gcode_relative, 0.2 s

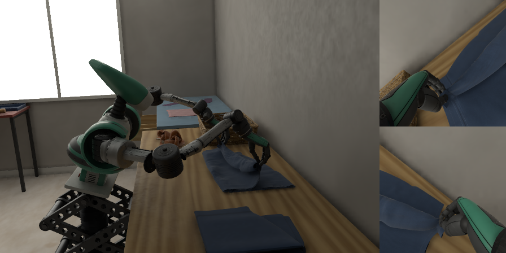R 707 -185 893, 0 0 -100, 100 5 0, 0, tips 15 49 121, 18 60 127, 3 55 124, -12 50 121, -28 52 109. L 607 223 856, 0 1 -100, -100 -5 0, 1, tips 16 -42 122, 19 -60 126, 4 -58 125, -12 -53 122, -27 -55 109. Base. Camera 390 -1555 1393, 3 97 -24, 100 -4 -4

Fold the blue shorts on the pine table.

T1 G91 G1 X19.3 Y1.8 Z-21.3
T2 G91 G1 X9.9 Y0.9 Z-10.6 A0.0 B0.0 C0.0 S0.1
